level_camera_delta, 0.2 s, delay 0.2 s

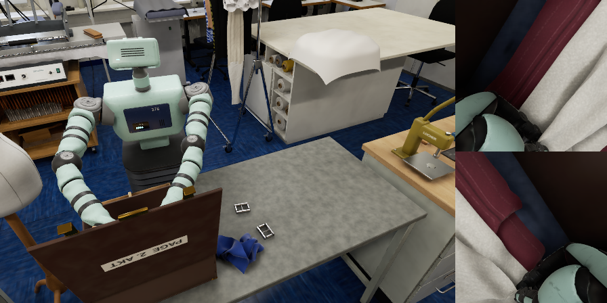R -392 896 520, -34 88 33, 27 43 -86, 0, tips 16 37 103, 18 47 106, 6 39 103. L -180 895 641, -8 77 63, -43 -60 68, 0, tips 12 -30 104, 18 -41 105, 2 -40 105. Base. Camera 935, -1 61 80, 100 2 0

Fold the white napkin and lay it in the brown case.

R500500500t502531480i497473485m498493496 L500500500500500500529t500511500i500481500m502481501
